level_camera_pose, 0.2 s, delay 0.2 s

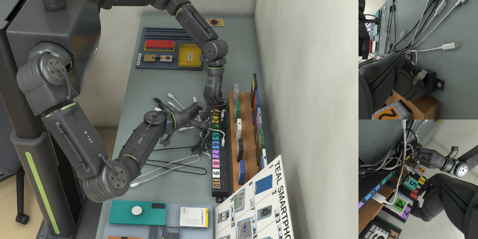R 115 996 987, 96 14 -23, 23 0 97, 5, tips 15 27 91, 15 52 92, 5 36 62, -9 34 55, -18 33 50. L 145 1075 1163, 43 90 5, 53 -30 79, 1, tips 15 -29 91, 16 -48 93, 5 -37 62, -8 -34 55, -18 -33 50. Base. Camera 1109, 0 71 71, 100 0 0
R529749497596514477523500597005t500500500i500500500m500500500r500500500l500500500 L536769541543590505553470579001t500500500i500500500m500500500r500500500l500500500 B500500500

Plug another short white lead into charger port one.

Ri500499500m499500500 L536769541543590506553470579000t501491495i502509494m500500497r500500497l501500498
